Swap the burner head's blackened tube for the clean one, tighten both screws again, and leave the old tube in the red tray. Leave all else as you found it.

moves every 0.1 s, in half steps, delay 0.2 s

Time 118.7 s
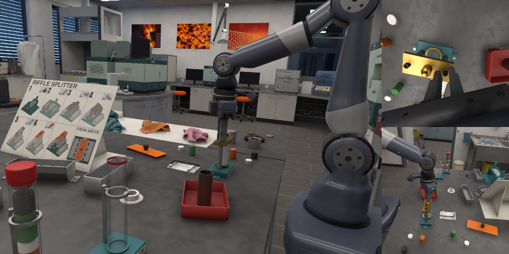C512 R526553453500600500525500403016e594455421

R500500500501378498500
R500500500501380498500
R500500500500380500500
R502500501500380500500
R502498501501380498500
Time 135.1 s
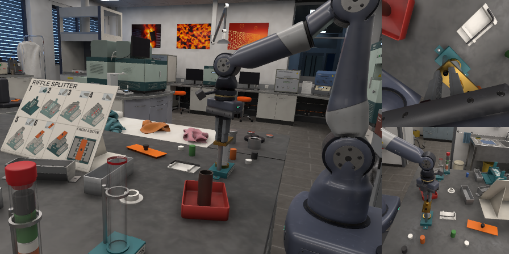C512 R526553453500600501421500562015e595455421

R502500501500610500500
R502500501499620502500
R502500501499620502500
R502500501499620502500
R502500501500622500500
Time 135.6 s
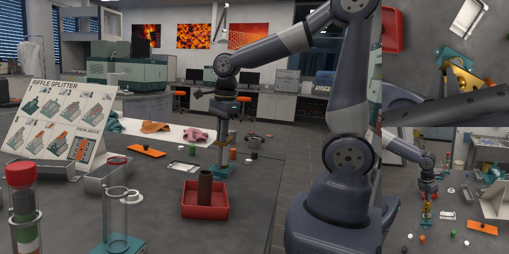C512 R526553453500600501468499595009e594455421

R502500501499622502500
R502500501499620502500
R502500501499620502500
R502500501500620500500
R502500501499620502500
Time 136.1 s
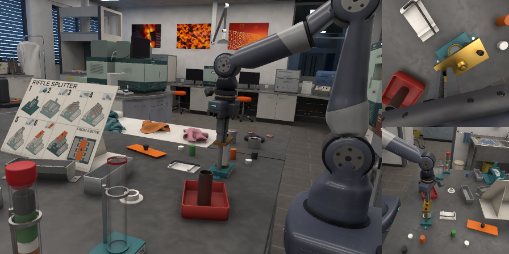C512 R526553453499600501572500570009e595455421

R502500501499620502500
R502500501499620502500
R502500501499620502500
R502500501499622502500
R502500501499620502500
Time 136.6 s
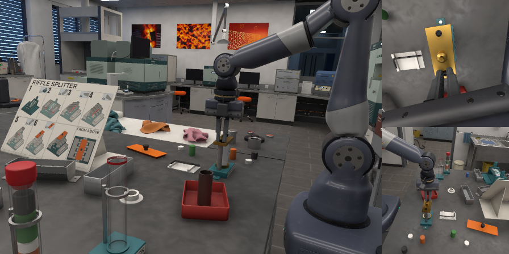C512 R526553453500600501594501466009e594455421

R502500501500620500500
R502500501500620500500
R502500501499612502500
R502500501499572502500
R502500501500526500500
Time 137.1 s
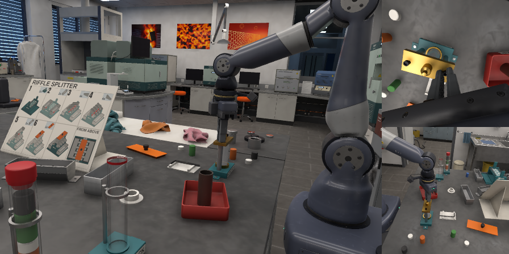C512 R526553453500600501500501400009e594455421

hold
hold
R502500501500500500510
R502500501500500500507
R502498501
